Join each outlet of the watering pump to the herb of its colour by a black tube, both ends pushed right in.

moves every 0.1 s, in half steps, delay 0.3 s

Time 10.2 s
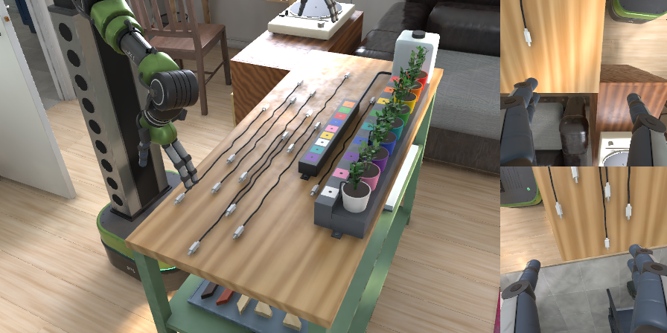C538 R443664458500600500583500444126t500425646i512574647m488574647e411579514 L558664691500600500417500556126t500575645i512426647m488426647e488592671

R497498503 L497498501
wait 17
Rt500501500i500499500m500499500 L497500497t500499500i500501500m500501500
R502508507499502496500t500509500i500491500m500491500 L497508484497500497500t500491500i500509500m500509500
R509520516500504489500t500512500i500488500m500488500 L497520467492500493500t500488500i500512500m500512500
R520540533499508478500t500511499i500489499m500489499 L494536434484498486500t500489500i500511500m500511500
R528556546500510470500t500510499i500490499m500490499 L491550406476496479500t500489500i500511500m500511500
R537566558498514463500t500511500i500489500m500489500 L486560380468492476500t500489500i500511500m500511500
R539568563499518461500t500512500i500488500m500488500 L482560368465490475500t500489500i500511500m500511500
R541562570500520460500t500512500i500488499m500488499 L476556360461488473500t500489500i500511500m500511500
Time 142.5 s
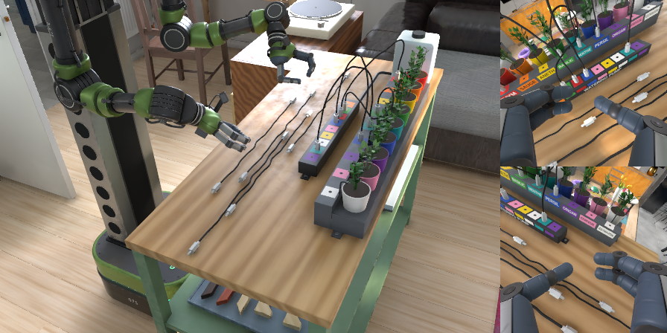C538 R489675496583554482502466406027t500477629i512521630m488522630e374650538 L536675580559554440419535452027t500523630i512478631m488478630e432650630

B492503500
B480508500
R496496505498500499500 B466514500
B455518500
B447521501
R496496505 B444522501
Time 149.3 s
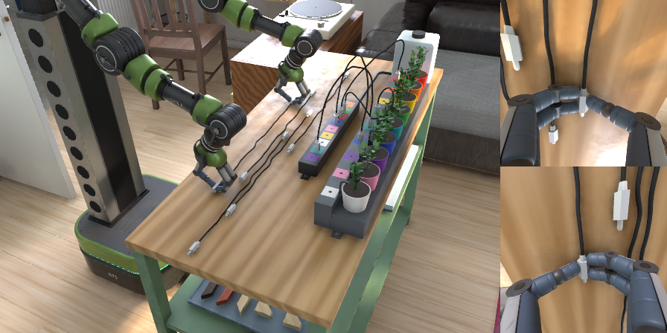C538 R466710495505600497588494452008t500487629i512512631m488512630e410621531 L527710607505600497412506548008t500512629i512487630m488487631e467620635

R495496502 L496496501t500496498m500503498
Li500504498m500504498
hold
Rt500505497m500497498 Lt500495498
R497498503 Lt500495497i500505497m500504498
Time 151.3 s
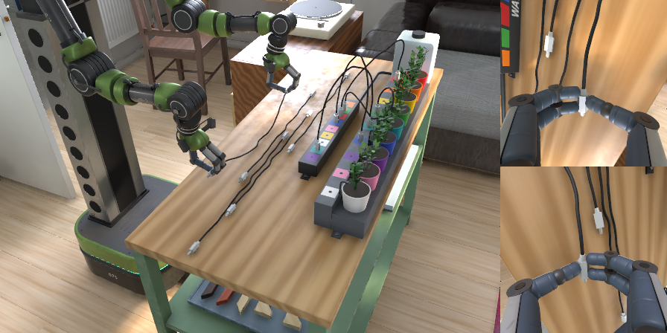C538 R464699503546587485564455438007t500488628i512512631m488512630e378645549 L522699610534589470411541520006t500511629i512487631m488488631e437644653

R463398580534534453500 L429396519441464498500
R463404574531528460500 L434404517449470499500
R471422558526520469500 L447422513461480501500
R479446539518512479500i500492495m500493496 L466446507475488499500
R490470522 L482470504485494499500t500494497i500508495m500507496
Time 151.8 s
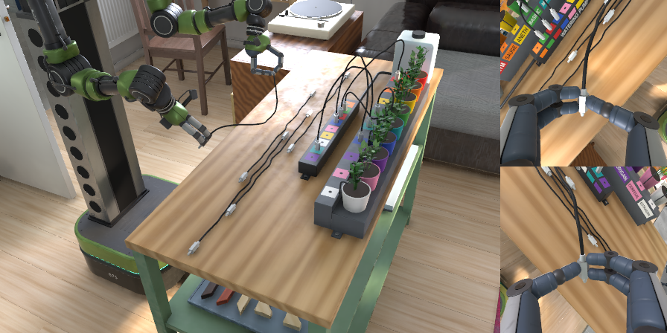C538 R458681519569571487530456415007t500488628i512512631m488512630e358650562 L509681613547572449412542479006t500511629i512487631m488488631e415650662

hold
hold
hold
hold
hold
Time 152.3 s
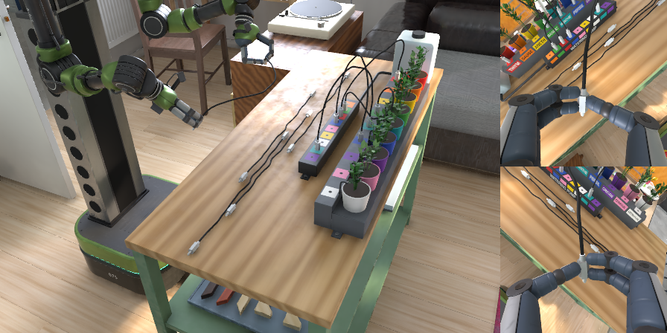C538 R456674524574566489521461411007t500488628i512512631m488512630e353650566 L505674614550566444414540469006t500511629i512487631m488488631e409650663

hold
L498500499
hold
hold
B503498500
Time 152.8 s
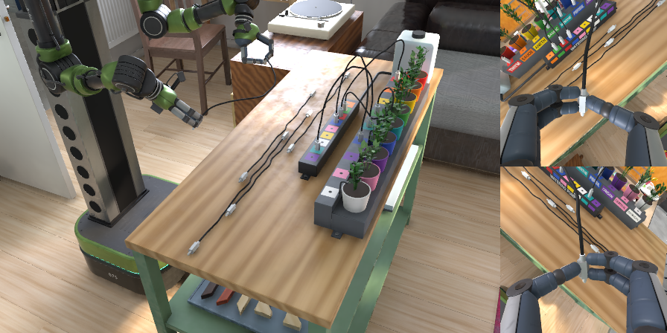C538 R456674524574566489521461411007t500488628i512512631m488512630e353650566 L505674614550566444414540469006t500511629i512487631m488488631e409650663

B511495500
B523489500
B535484500
B545479500
B552476500
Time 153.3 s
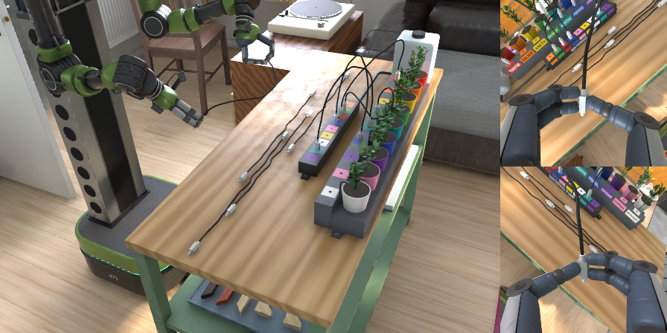C538 R458673521575566488521460411007t500488628i512512631m488512630e356650562 L507674611550565443414540469006t500511629i512487631m488488631e412650659

B555474500
B554475500
B549477500
Rt500506498 B542481500
B532485500
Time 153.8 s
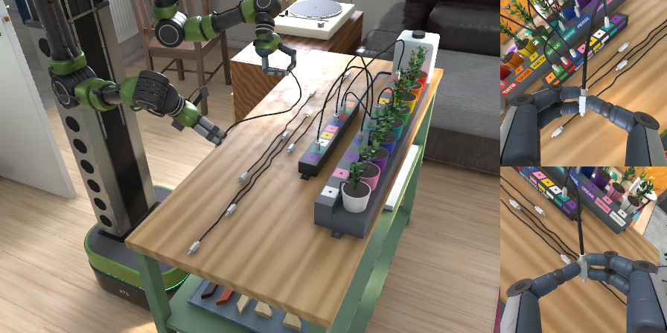C538 R477674495574566489522461411007t500488628i512512631m488512630e374650539 L526675586550566444413540469006t500511629i512487631m488488631e430650636

B520491500
Lt500495498i500509494m500508495
hold
hold
hold
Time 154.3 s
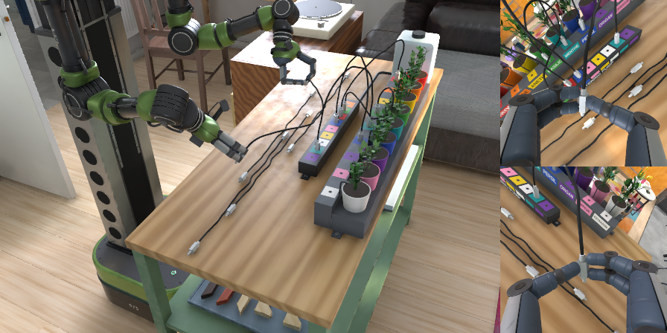C538 R487674482574566489522461411007t500488629i512512631m488512630e383650526 L536674573550566444413540469007t500512629i512488631m488488631e439650623

hold
hold
hold
hold
hold
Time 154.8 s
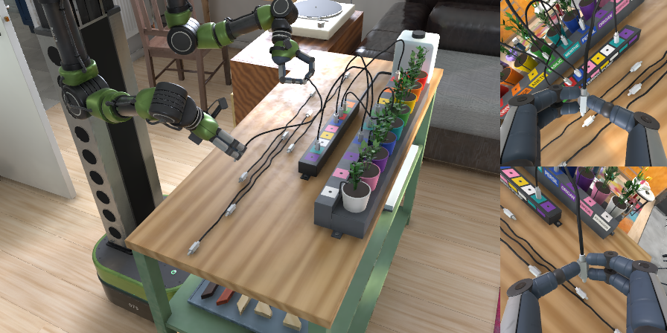C538 R487674483574566489522461411007t500488629i512512631m488512630e383650526 L535675573550566444413540469007t500512629i512488630m488488630e439650623

hold
hold
hold
hold
R501498503501500498500 L498498499
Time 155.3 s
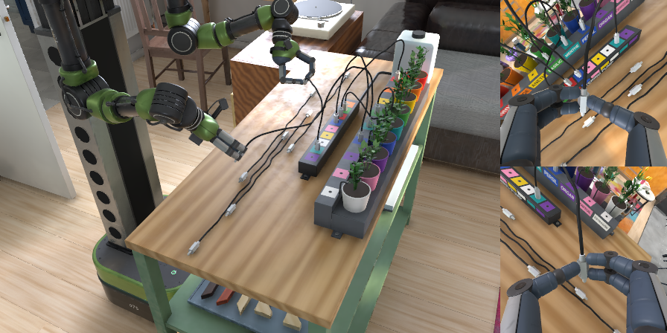C538 R486674483574566489521461411007t500488629i512512631m488512630e383650526 L535674574550566444414540469007t500512629i512488630m488488630e439650623

R511496510503498492500 L501498490497496497500
R530494523506496483500 L504500476491490495500
R560488541510494467500 L513502452484480490500
R588482557517494453500 L519502428475470487500
R603476567522498440500 L521500412467462484500
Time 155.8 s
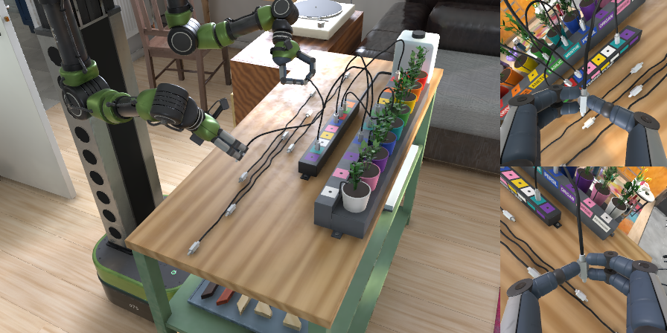C538 R488674484577564490521461410007t500488629i512512631m488512630e383650526 L536674572552564444415540467007t500512629i512488630m488488630e439650623

R608472566526504433500 L518498409459454483500
R601474555531516432500 L509498416454448486500
R590482541532526435500 L502498429451444489500
R572500519533536444500 L494498447448442490500
R555520501533546456500 L486502463450440493500
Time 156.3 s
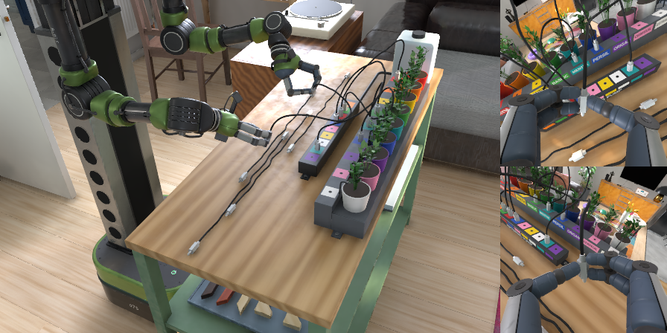C538 R508669496595532497508469405007t500488629i512512631m488512630e383650526 L540674556571547448430538439007t500512629i512488630m488488630e432650625

R538546482530552470500 L479506482449442494500
R530564468526552482500 L477512494453448496500
R536568460519544490500 L489526496462462495500
R548558456513532494500 L505538491473478492500
R567540456506518496500 L526546486483490489500
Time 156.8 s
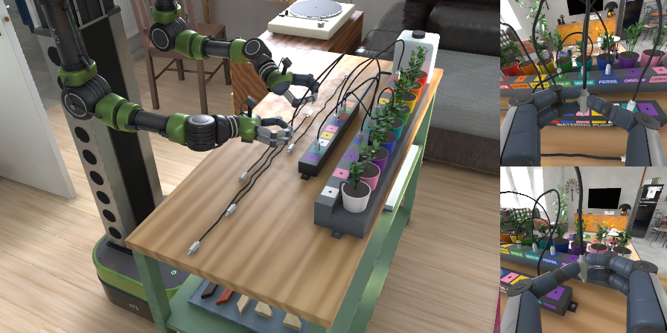C538 R520672497596507473474492404007t500488629i512512631m488512630e383650526 L539675549590528467462515409007t500512629i512488630m488488630e424649631

R581526457501510496500 L542548483488496485500
R590516458498504495500 L553544489492496482500
R591510458496502492500 L556540497494496481500
R586508461 L554538503494494481500
R576506466498500495500 L545538504495494483500
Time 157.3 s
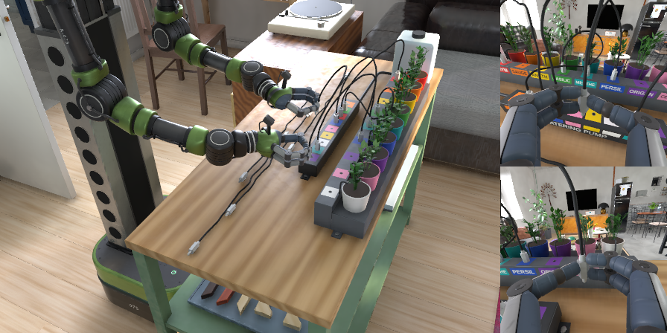C538 R535681487591504460460498408007t500488629i512512631m488512630e398649521 L545684546595516473472504404007t500512629i512488630m488488630e429650628

R558504474 L533532503497494486500
R538500482499500497500 L522524504498496489500
R521498488 L511514504
hold
hold
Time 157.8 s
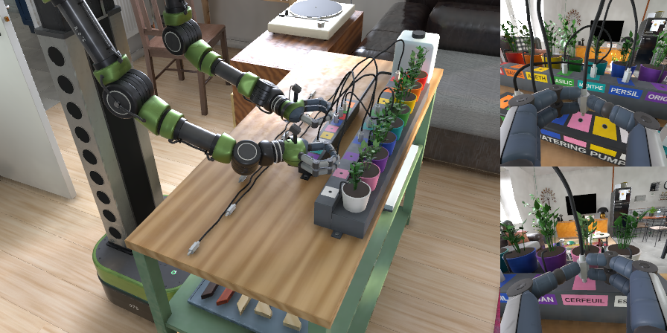C538 R548682481591501460460498409007t500488629i512512631m488512630e416643514 L553690547597506476475504403007t500512629i512488630m488488630e438650622

hold
hold
hold
Rt500507497i500491494
R497500501
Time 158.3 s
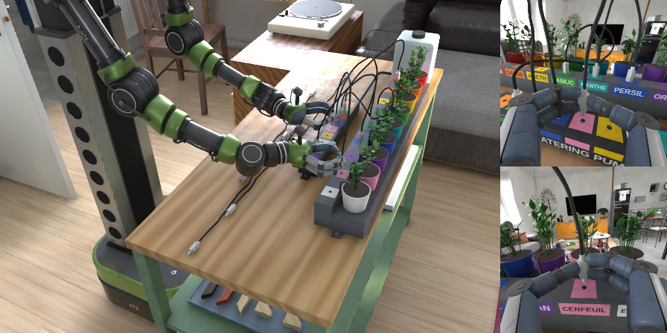C538 R549682481591500460460498409007t500488629i512512631m488512630e418642513 L553691547597505476476504403007t500512629i512488630m488488630e439650621

R497504503 L498504499
R499512504 L496510499
R499514504 L496516499
R499514502 L498516499t500493497i500508495m500507496
R499514502 L500514500
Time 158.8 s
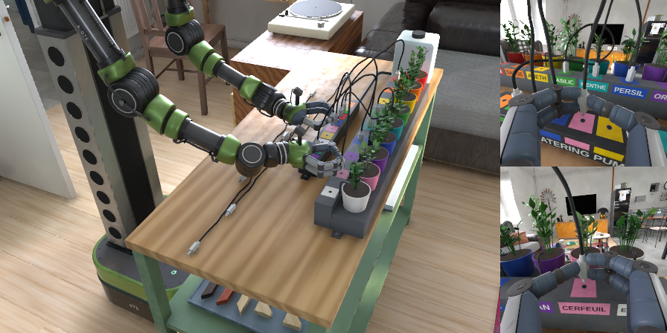C538 R549683481591500459460498409007t500488629i512512631m488512630e419642513 L553692547597505476476504403007t500512629i512488630m488488630e439650621

R497512501 L497512501
R497512501 L497512501
R497512501 L495512502
hold
hold
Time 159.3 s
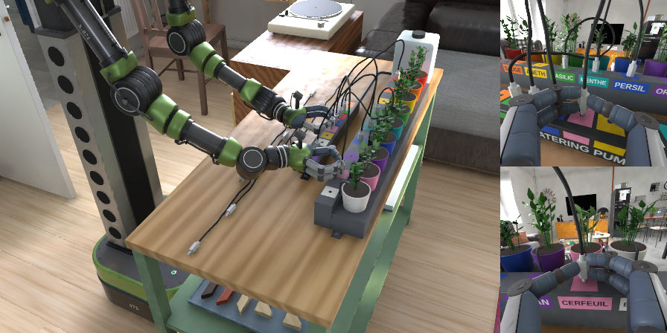C538 R549686481591500460460498409007t500487629i512512631m488512630e421641513 L553694547597504476476504403007t500512630i512488630m488488630e440650620

hold
R497506501
hold
hold
R497504501499500502500t500510495i500490494m500491495 L499506502501498503500t500491495i500510494m500509495
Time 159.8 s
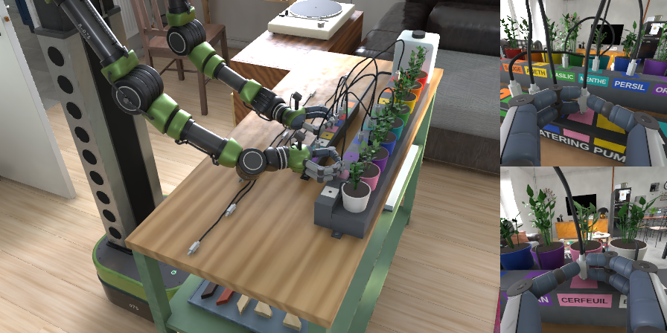C538 R549686481591500460460498409007t500487630i512511630m488512630e422640512 L553695547597504476476504403007t500512630i512488630m488488631e441650620

R499504502501500504500t500516489i500485490m500486491 L500506500501498504500t500484488i500515490m500514491
R499506502500498506500t500520485i500482487m500483489 L500508500t500480484i500518487m500517488
R499508502502498507500i500481486m500482488 L497512501501500504500m500518488
R495514502t500518488i500480486 L495518502t500483489i500519487
R493522502t500516490i500480485m500481487 L494522504501500503500t500484491i500520486m500519487
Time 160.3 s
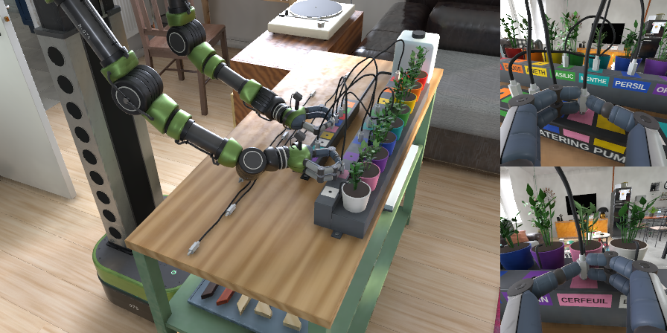C538 R549687481592502460460497408005t500490627i512512631m488512631e422641512 L554695546597506477476504403004t500509626i512487630m488488631e441650620

R490528503 L492528504
R492534504 L492532504
R492536504 L494536504t500482486i500518489m500518488
R492538504t500518486i500482489m500482488 L494536504
L494530504
